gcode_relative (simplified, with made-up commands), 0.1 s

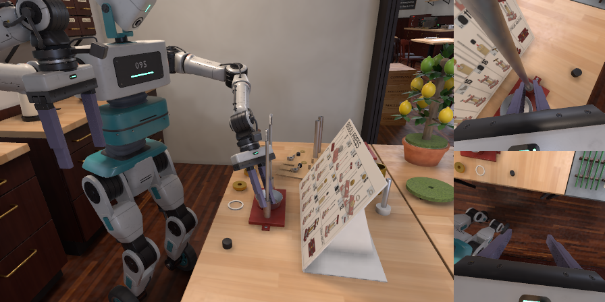R 401 -395 348, 0 0 -100, 37 -93 0, 96. L 634 -12 70, 47 -25 -85, -48 -88 -1, 21. Base. Camera 961 -671 571, -53 75 -41, 83 56 -6

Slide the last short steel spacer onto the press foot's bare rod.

T2 G91 G1 X0.0 Y-0.2 Z-0.6 A0.0 B0.0 C0.0 S36.6
